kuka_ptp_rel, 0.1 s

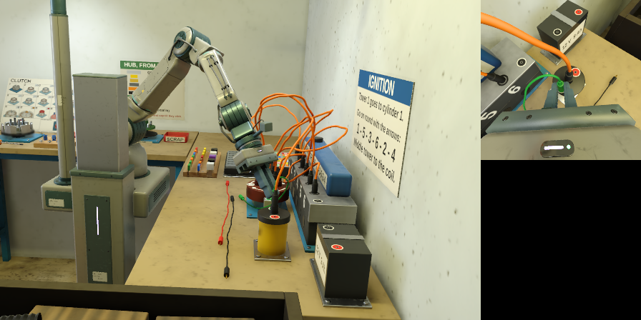R joints 99 36 -40 98 62 21 -49, -351 -520 147, -41 -48 -77, -77 64 0, 11. Torso joints 501. Base. Camera -1422 -523 512, 96 8 -26, 9 -99 4

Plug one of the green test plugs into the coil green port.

PTP_REL {A1 0.08, A2 0.09, A3 0.15, A4 -0.02, A5 0.14, A6 -0.11, A7 -0.12}
GRIP(0.4)
